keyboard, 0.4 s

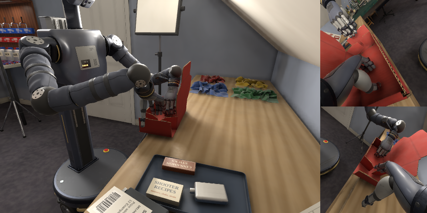R -42 319 646, 0 100 0, 35 0 94, 96, tips 16 -13 123, 21 106 124, 4 107 125, -13 107 122, -28 104 102. L 44 400 890, 1 100 1, 28 -1 96, 46, tips 15 -17 125, 21 -78 125, 4 -78 125, -13 -78 122, -28 -80 109. Base. Camera 1177, 0 39 92, 100 0 0

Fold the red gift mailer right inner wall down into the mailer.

R> d3 f23 w2 q2 L> z5 thumb 0 -1 -1 index 0 1 1
